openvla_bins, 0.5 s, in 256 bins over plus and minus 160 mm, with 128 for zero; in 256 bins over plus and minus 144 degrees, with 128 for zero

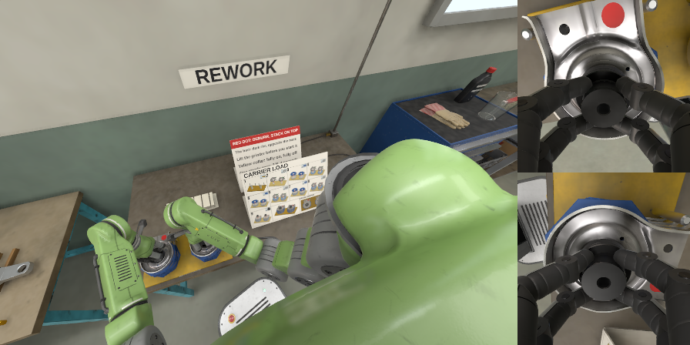R -225 269 720, 0 60 80, -44 -72 54, 16, tips 19 -16 146, 18 17 145, -18 16 145, -18 -16 145. L -405 317 684, 0 60 80, 100 -6 5, 20, tips 19 18 146, 18 -18 146, -18 -15 145, -18 14 145. Base. Camera 866, 0 -60 -80

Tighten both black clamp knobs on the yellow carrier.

128 128 128 128 121 119 45 129 119 131 127 141 132 127 141 133 127 115 133 128 128 128 128 122 119 52 129 143 133 128 108 136 127 113 134 128 144 134 128 128 128
